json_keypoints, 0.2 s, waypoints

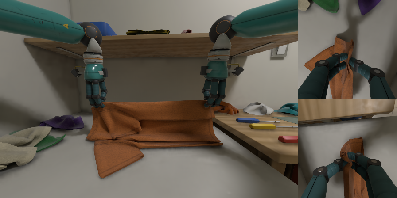R 555 -225 906, 15 0 -99, -99 6 -15, 0, tips 0 -6 145, 12 6 145, -12 6 146. L 572 192 901, 13 0 -99, 99 -5 13, 1, tips 0 12 145, 12 -6 147, -12 -7 146. Base. Head 0 9. Camera 189 0 976, 99 0 -15, 0 -100 0
{"right": {"points": [536.9, -225.5, 1024.4, 564.8, -226.0, 907.3, 545.1, -224.7, 904.3], "thumb": [0.0, -6.2, 144.8], "index": [11.5, 6.0, 145.3], "middle": [-11.5, 6.0, 146.0]}, "left": {"points": [555.9, 191.9, 1019.8, 582.5, 191.0, 902.3, 561.3, 192.0, 899.4], "thumb": [0.0, 11.8, 145.4], "index": [11.5, -6.2, 147.2], "middle": [-11.5, -7.1, 146.4]}, "base": [0.0, 0.0, 0.000], "head": [0.000, 0.150]}

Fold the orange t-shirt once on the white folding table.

{"right": {"points": [537.1, -225.7, 1024.3, 565.2, -226.2, 907.1, 545.0, -224.9, 904.1], "thumb": [0.0, 25.3, 123.0], "index": [11.5, -17.4, 132.3], "middle": [-11.5, -18.8, 131.2]}, "left": {"points": [556.3, 191.8, 1019.7, 582.2, 191.0, 902.1, 562.4, 191.9, 899.4], "thumb": [0.0, -21.5, 123.8], "index": [11.5, 22.3, 130.3], "middle": [-11.5, 18.4, 130.9]}, "base": [0.3, 0.0, 0.000]}
